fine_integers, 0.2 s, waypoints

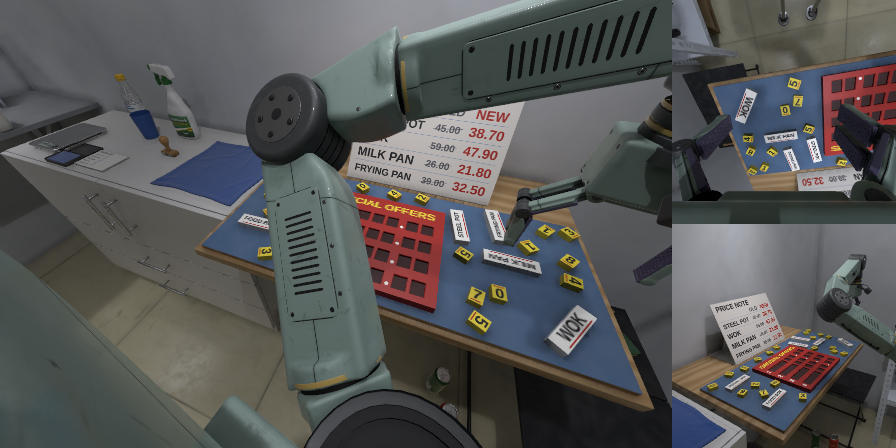R 535 -106 221, 0 0 -100, 0 100 0, 120. Base. Head 31 45. Camera 226 41 462, 61 36 -70, 51 -86 0
53519,-10641,22132,-14,-31415,17,11996,0,0,0,5351,7776

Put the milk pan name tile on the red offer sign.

53542,-10621,22120,-13,-31416,12,11997,1822,2739,514,5350,7776
